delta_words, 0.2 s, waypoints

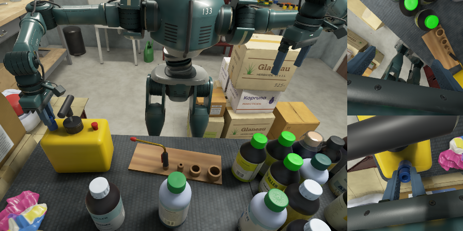R -396 493 508, 0 100 0, 4 0 -100, 20. L 379 293 587, 0 100 -1, -85 0 -53, 110. Base. Camera 731, 4 66 75, 100 -6 0

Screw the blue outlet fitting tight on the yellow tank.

R down 9 tipaway 1 cw 8 close 20 L left 1 near 2 tipaway 0 B500500500
